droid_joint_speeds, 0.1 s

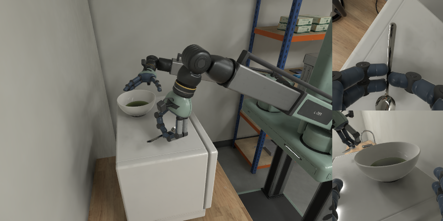R joints 13 102 257 78 -88 17, 769 -95 55, 30 93 -19, 94 -32 -8, 126, tips 0 -75 146, 12 74 147, -12 74 147. L joints 6 117 255 4 -97 117, 733 229 42, 35 -3 -94, 49 -84 21, 0, tips 0 9 128, 12 -8 130, -12 -8 130. Torso joints 704. Camera 815 717 420, -15 -85 -51, -98 19 -3

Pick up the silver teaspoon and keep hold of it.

[0.00, 0.00, 0.000, 0.00, 0.00, 0.00, 0.00, 0.000, 0.000, 0.000, 0.000, 0.000, 0.000, 0.000, 0.000, 0.000, 0.00, 0.00, 0.000, 0.00, 0.00, 0.00, 1.00, 0.000, 0.000, 0.000, 0.000, 0.000, 0.000, 0.000, 0.000, 0.000, 0.000]
